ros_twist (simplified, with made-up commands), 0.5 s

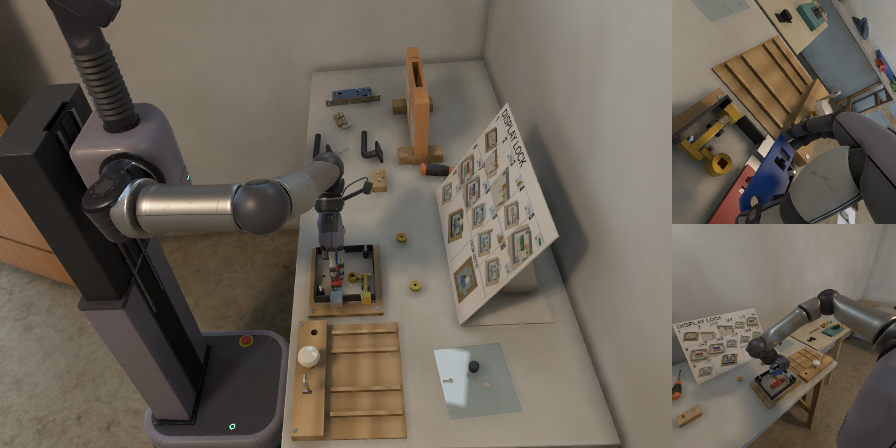R 435 -74 889, -1 -1 -100, 0 -100 1, 70, tips 13 -1 105, 19 81 105, 5 81 105, -9 36 47. Base. Camera 525 -853 1778, -8 71 -70, 100 2 -9

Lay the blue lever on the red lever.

twist: {linear: {x: -0.006, y: 0.010, z: -0.035}, angular: {x: 0.00, y: 0.00, z: 0.00}}
gripper: {position: 0.055}
thumb: {thumb_x: 0.000, thumb_y: 0.000, thumb_z: 0.000}
index: {index_x: 0.000, index_y: 0.000, index_z: 0.000}
middle: {middle_x: 0.000, middle_y: 0.000, middle_z: 0.000}
ring: {ring_x: 0.000, ring_y: 0.000, ring_z: 0.000}
cmd_vel: {linear: {x: 0.000, y: 0.000}, angular: {z: 0.000}}
